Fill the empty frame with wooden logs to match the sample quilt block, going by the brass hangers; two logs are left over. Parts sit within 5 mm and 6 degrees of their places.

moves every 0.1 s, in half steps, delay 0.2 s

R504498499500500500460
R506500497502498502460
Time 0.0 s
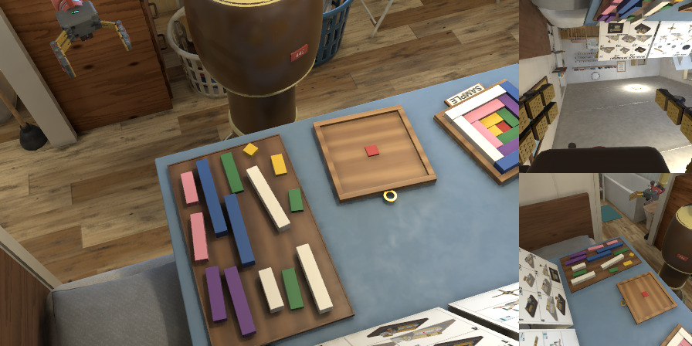C556 R393705465549507413587501549132e392600528

R510502496504494501460
R522506488511484504500
R541514477520470509460
R563520463530454519460
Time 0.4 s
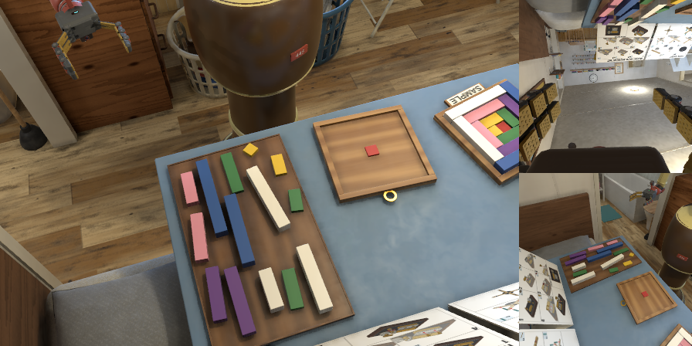C556 R394705464551509415586500552124e392600528

R586526454537436528460
R601528449541426538460
R607532450540420546460
R608532454533420553460
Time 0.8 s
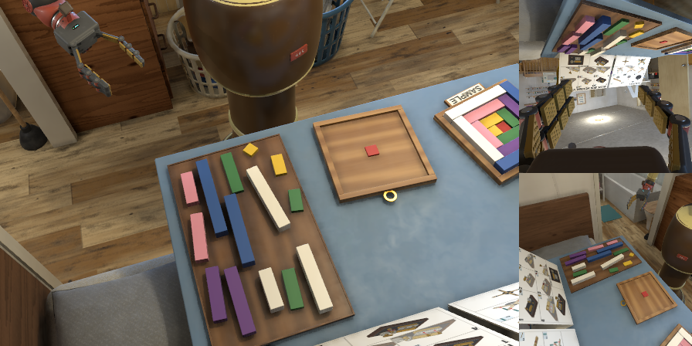C556 R408711456575535444561497579090e398593513

R605532458524422557464
R603530463511424557500
R604530465503426558500
R604528467493428558500
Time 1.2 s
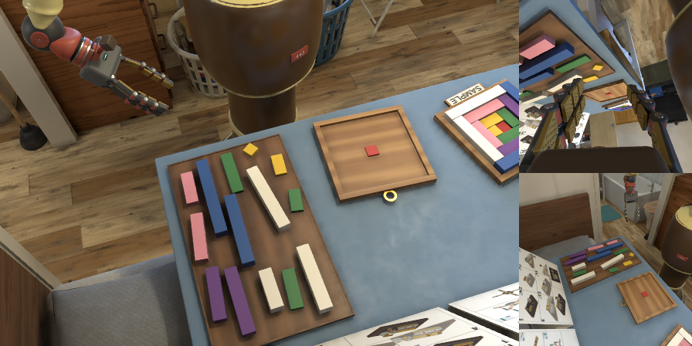C556 R430719447571571500510491599058e420582487

R607528470483426556500
R608528476474426551500
R606528479466430542500
R596526482465438532500
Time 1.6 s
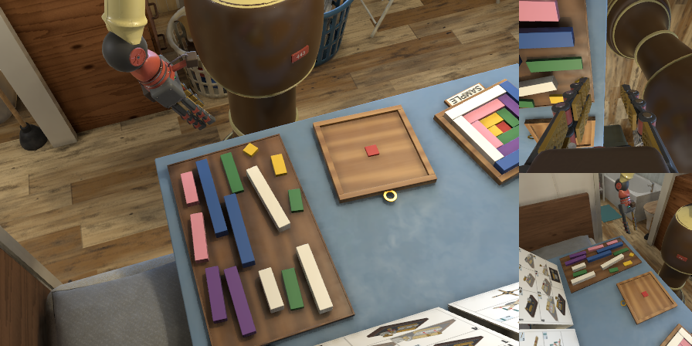C556 R450725440534591522466491594044e451572474

R575522488467450520500
R552518494475464510500
R528516499485480505500
R510512500492492501500
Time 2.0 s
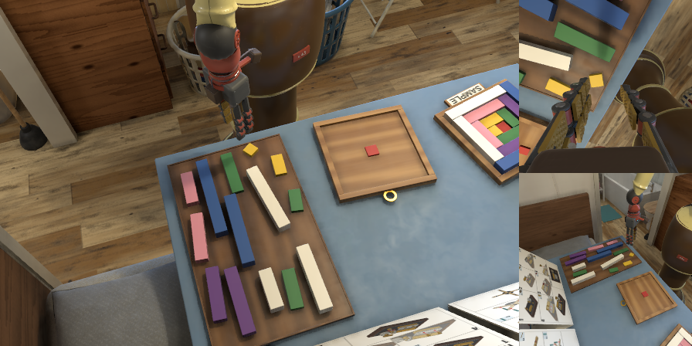C556 R471732436501600505427498568044e475567475

R502506502
R500502502
R501500504
hold
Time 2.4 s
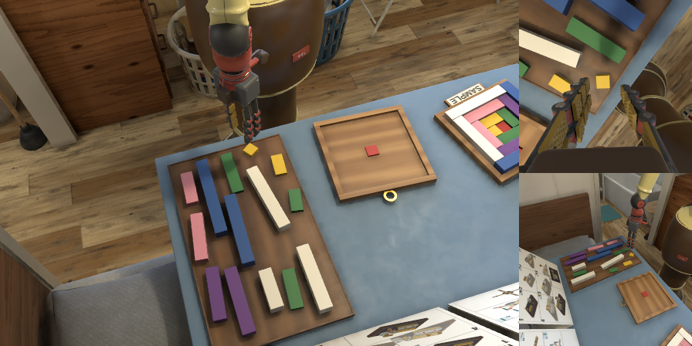C556 R474734435500600500422500563044e478568475

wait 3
R501496504
R499494506
hold
hold
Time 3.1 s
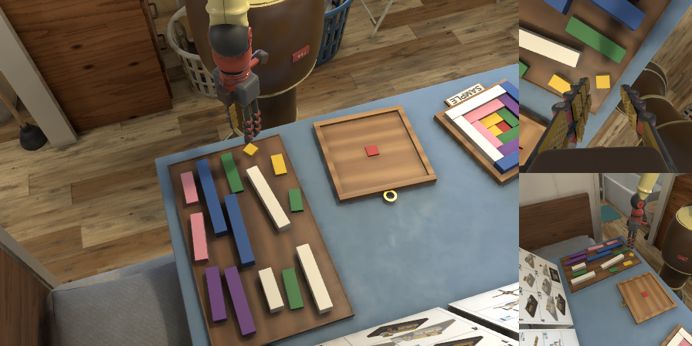C556 R474735435500600500423500563044e478568474

hold
R505514503
R507532503
R509544505500498500500
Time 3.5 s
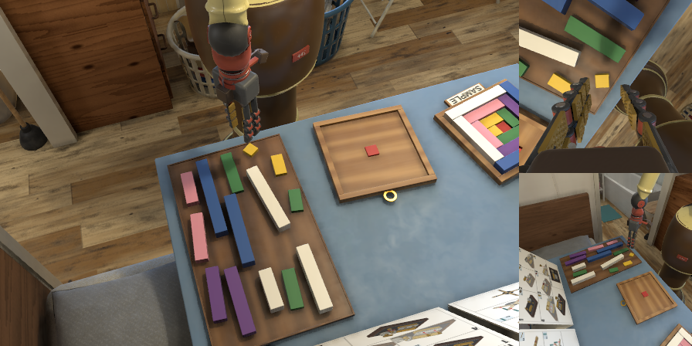C556 R474734436500600500423500563044e478568475

R511544504
R511546506
R509546507
R505542505
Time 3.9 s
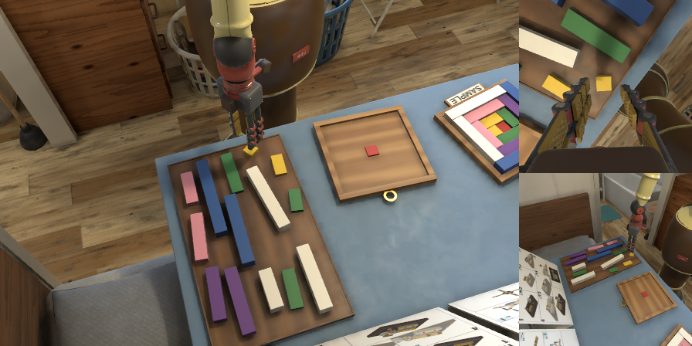C556 R475742436500600500422500563044e478574468

R503536504
R501528504
R500516502
R500506502
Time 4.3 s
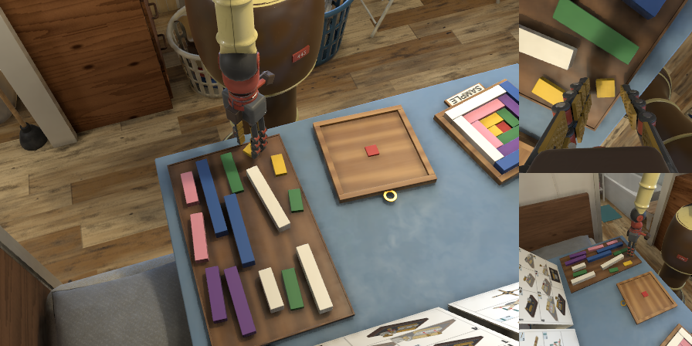C556 R477753436500600500422500563044e479582462

hold
hold
hold
R500496502500500500476
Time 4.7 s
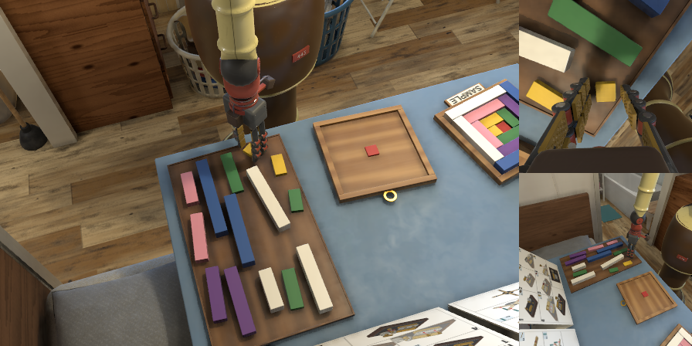C556 R477755436500600500422500563044e478584460

hold
hold
hold
hold
hold
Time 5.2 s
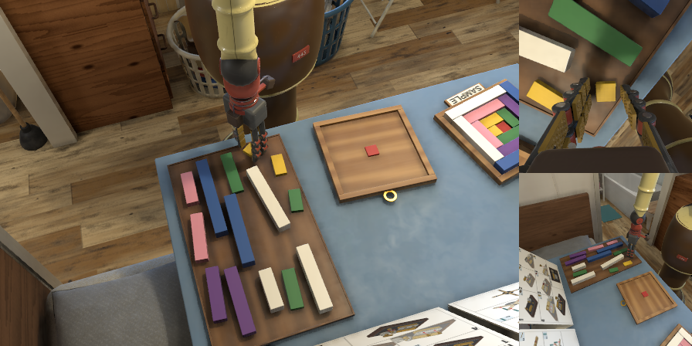C556 R477755436500600500422500563042e479584460

hold
hold
hold
hold
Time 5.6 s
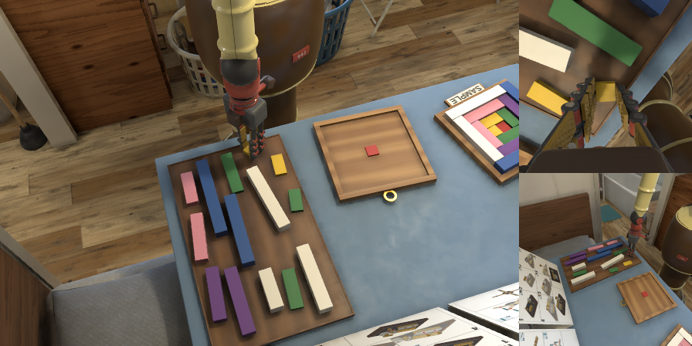C556 R477755436500600500422500563028e479584460

R501492504
R501484504
R500472502
R500462502
R502454502500498500500
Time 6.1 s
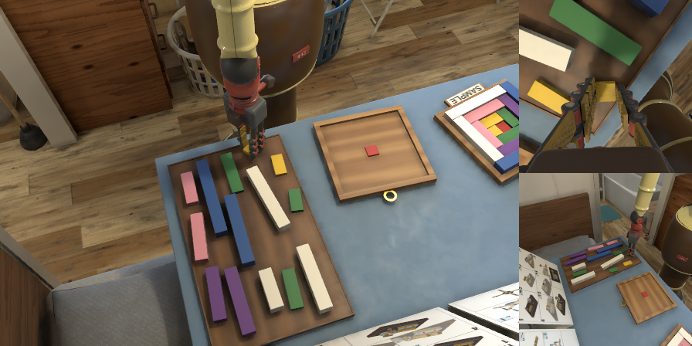C556 R477755436500600500422500563028e479583461

R507452503500496500500
R523458502500492500500
R544468499500484500500
R572480496500474500500
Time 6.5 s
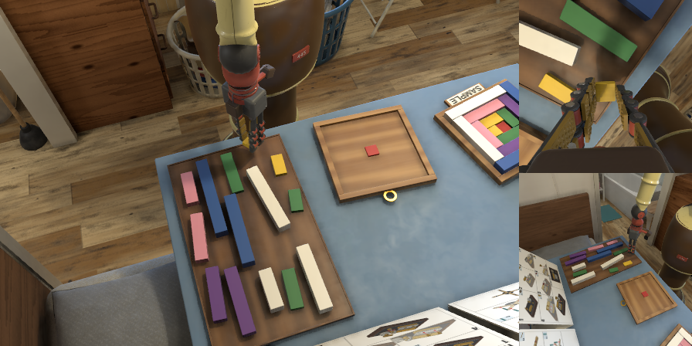C556 R477746436500600500421500562028e479576467

R599490496502464500500
R619496495502456500500
R627498493500452498500
R629500495499452496500
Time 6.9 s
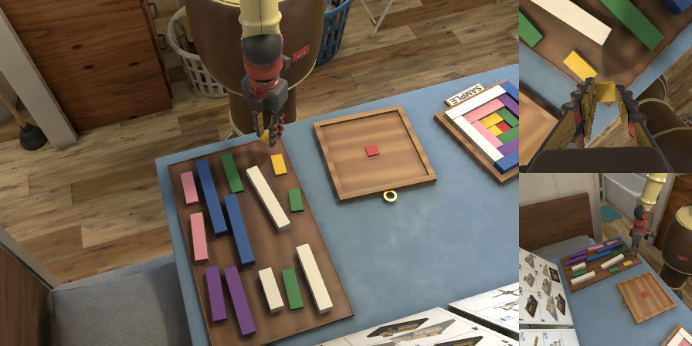C556 R491741435499600500412499547028e490573469

R629502495499452496500
R627504493499452496500
R625510494502454498500
R609514494502460498500
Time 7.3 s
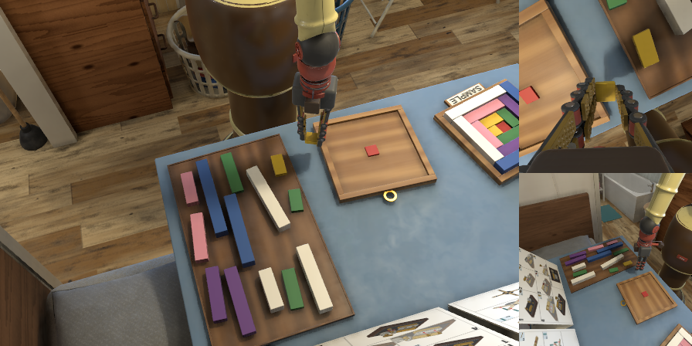C556 R518742434499600500401499514028e507575470

R586518496500468498500
R556516497499478496500
R530514499499488496500
R510512500499494496500
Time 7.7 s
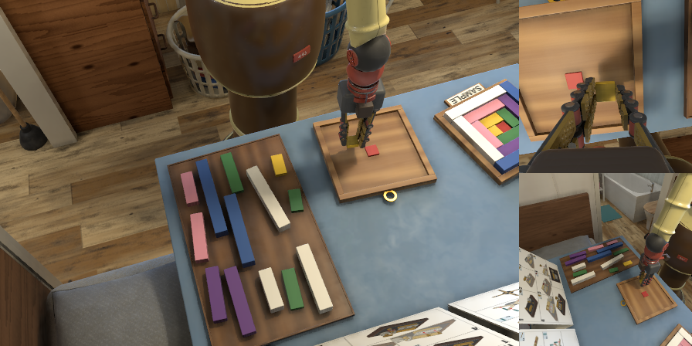C556 R539745432498600500401498487028e521580470

R502508500500498498500
hold
R498500500
hold
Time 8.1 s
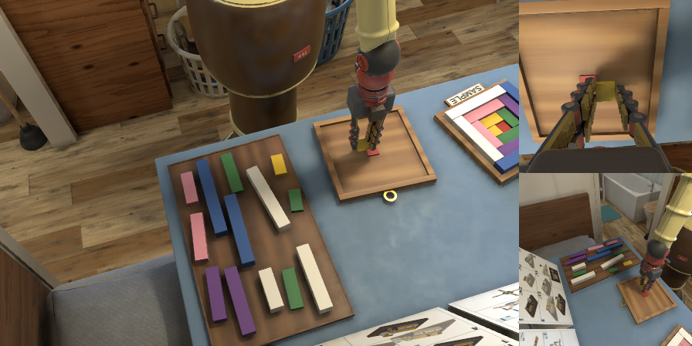C556 R545748432500600500402500478028e524583469

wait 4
R498496500
hold
hold
hold
R493504497
R491512495
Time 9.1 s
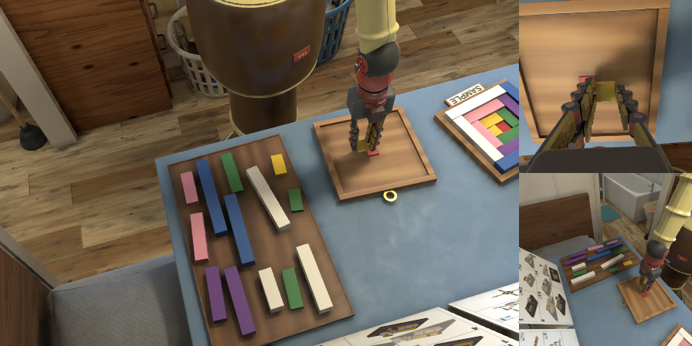C556 R545748432500600500402500479028e524583469

R491520497
R496522499
R500516502
R502506502
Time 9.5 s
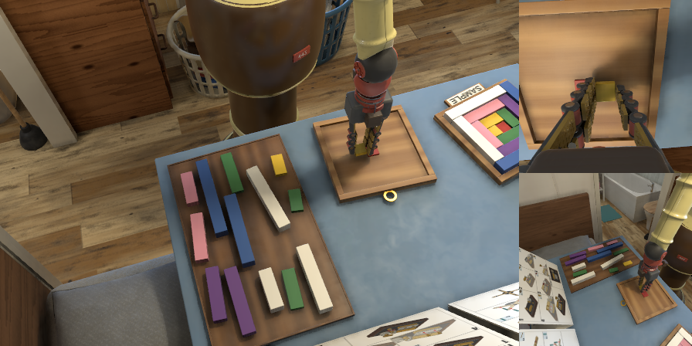C556 R544752431500600501402500479028e524585467

R504500501
R503500504
R500500502
hold
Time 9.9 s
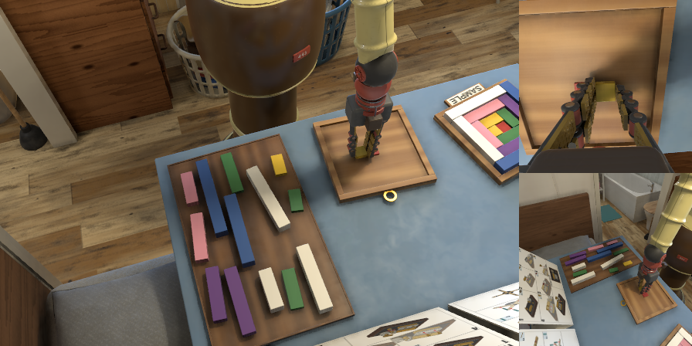C556 R545754431500600500402500479028e525588466

hold
R498498502500500500511
hold
hold
hold
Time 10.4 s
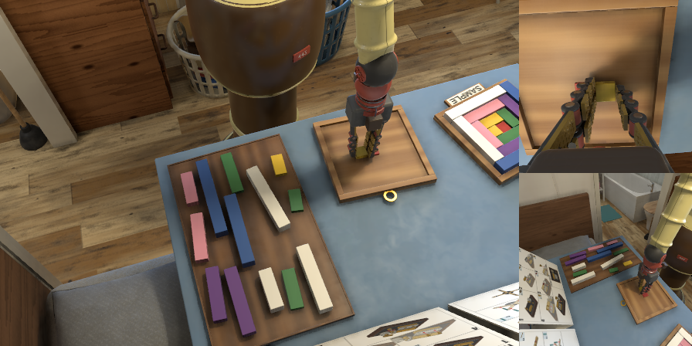C556 R545754431500600500402500479028e525588465

hold
hold
R500494502
R500486502
